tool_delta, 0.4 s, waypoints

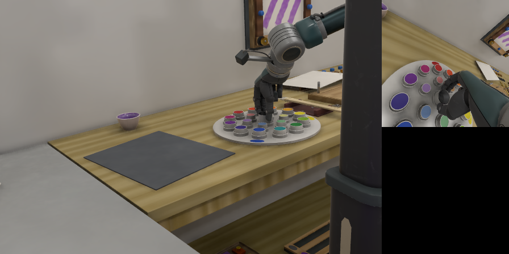R 175 332 1092, -1 100 0, -17 0 98, 32, tips 15 23 124, 23 70 125, 6 70 125, -10 40 65, -21 39 59. Base. Camera 372, -2 31 95, 100 7 0

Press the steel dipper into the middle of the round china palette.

R500500494500500500484t501512498i500494499m500493498r500500496l501501496
